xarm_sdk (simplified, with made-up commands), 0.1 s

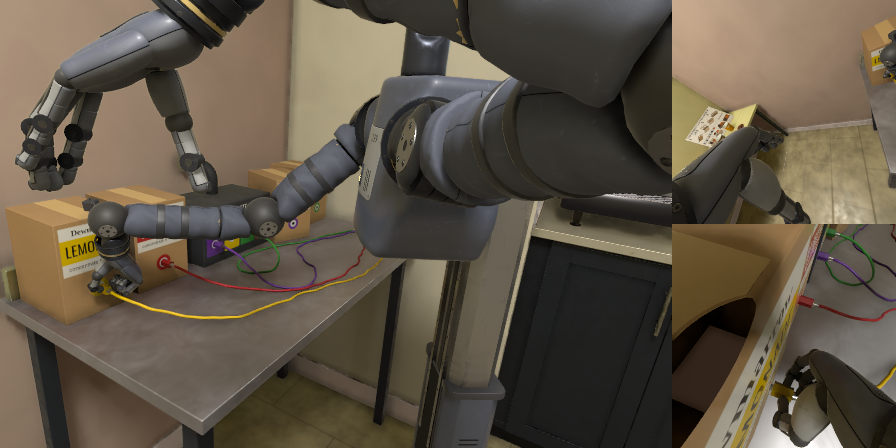R 664 -186 53, 54 9 -84, -53 -74 -42, 5, tips 17 33 106, 19 60 106, 7 45 63, -11 43 56, -22 42 51. L 384 316 441, 0 0 -100, -100 0 0, 96, tips 15 12 123, 21 -106 124, 4 -106 125, -13 -107 122, -28 -104 102. Base. Camera 237 682 523, -10 -95 -30, -99 8 8
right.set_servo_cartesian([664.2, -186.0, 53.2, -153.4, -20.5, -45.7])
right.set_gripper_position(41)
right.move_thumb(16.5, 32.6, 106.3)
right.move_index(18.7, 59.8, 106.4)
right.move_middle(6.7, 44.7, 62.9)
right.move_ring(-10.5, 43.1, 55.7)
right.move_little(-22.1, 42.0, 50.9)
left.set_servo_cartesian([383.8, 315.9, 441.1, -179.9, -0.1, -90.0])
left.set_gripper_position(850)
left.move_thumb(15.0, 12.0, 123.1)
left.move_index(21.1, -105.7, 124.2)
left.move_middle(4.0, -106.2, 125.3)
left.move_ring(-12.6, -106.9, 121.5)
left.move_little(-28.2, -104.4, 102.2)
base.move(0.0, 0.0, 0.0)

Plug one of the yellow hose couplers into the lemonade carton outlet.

right.set_servo_cartesian([677.3, -195.0, 54.6, -153.3, -20.6, -46.2])
right.set_gripper_position(0)
right.move_thumb(21.5, 54.1, 92.6)
right.move_index(22.6, 39.6, 93.5)
right.move_middle(6.8, 44.8, 62.9)
right.move_ring(-10.7, 43.5, 55.5)
right.move_little(-21.5, 41.2, 51.2)
left.set_servo_cartesian([385.4, 314.9, 440.9, -180.0, -0.1, -90.0])
left.move_thumb(15.0, 11.9, 123.1)
base.move(0.1, 0.0, 0.0)
